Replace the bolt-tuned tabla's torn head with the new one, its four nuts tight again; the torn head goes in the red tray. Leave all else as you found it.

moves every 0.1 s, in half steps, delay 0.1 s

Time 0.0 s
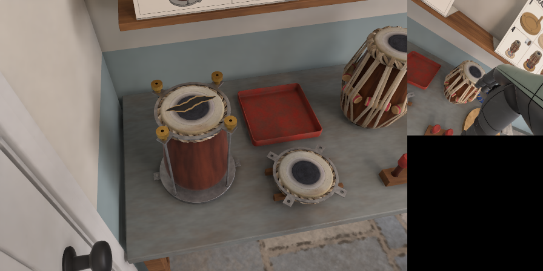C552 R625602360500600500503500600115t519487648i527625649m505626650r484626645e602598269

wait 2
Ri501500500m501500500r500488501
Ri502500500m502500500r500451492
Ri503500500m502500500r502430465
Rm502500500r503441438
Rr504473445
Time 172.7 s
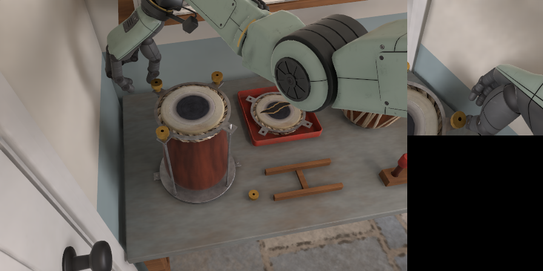C552 R460626388500600504405501470030t518532648i531580649m508581650r487548580e536568328

R537502476t504497501
R516502462t507498501
R495502455t508501500
R474502464t507504500
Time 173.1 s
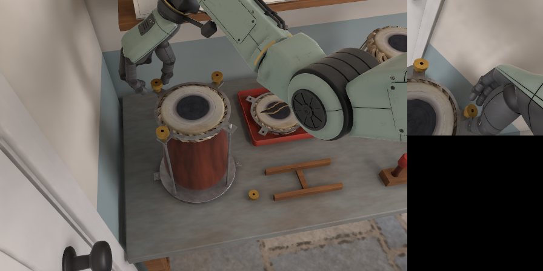C552 R468626385499600506405501470035t516527649i531580649m508581650r487548580e541578323

R463500481t505508499
R463500506t501510499
R468500526t498509499
R485500537t495505499
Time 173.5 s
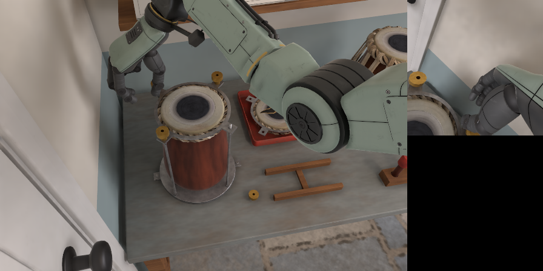C552 R461626380500600505405501470031t526531649i531580649m508581650r487548580e538577322

R503500541t492500500
R524500533t491495501
R537502519t493491502
R542504498t496487502
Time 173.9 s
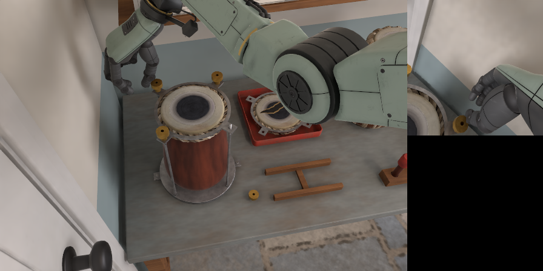C552 R460626387500600505405501470019t520543647i531580649m508581650r487548580e536570327

R538504478t500486502
R521502462t505489502
R497500456t508495501
R476500467t507500500
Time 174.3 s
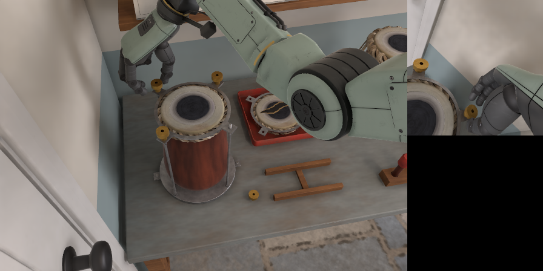C552 R467626385499600505405501470036t514526649i531580649m508581650r487548580e541578323

R464502483t505505500
R462502504t503510499
R467500524t499513499
R482498539t493512498
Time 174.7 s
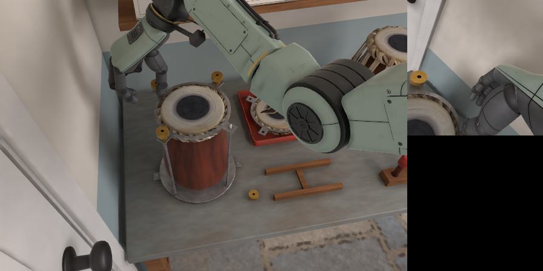C552 R462627380500600505404501471039t527522650i531580649m508581650r487548580e538577321

R502500542t491504499
R525502534t490499500
R540502520t493494501
R542502498t496490502
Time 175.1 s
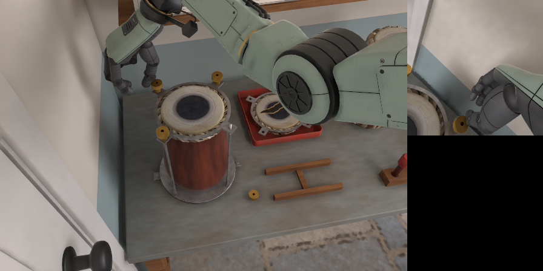C552 R460626387500600505404501470020t519542646i531580649m508581650r487548580e536570327

R535502477t500488503
R516504462t504490503
R497502456t508495502
R478502466t510501501
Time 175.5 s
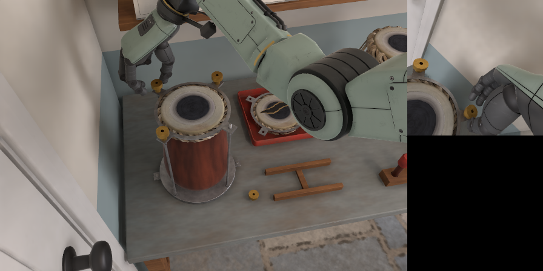C552 R467626386499600506404501470033t511529648i531580649m508581650r487548580e541577323

R463502481t509507499
R460502501t505511498
R464500521t499513498
R484498538t494511498
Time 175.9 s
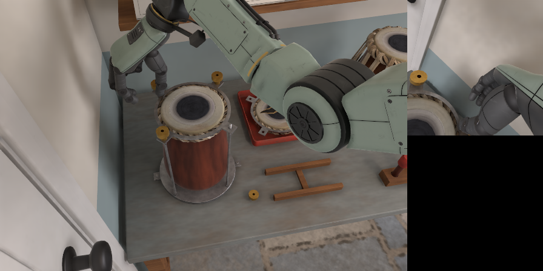C552 R463627380500600505404501470040t525522650i531580649m508581650r487548580e538577321

R504500543t493505499
R526500536498500501500t492499500
R540502520496500500500t493494501
R546502494t496489503
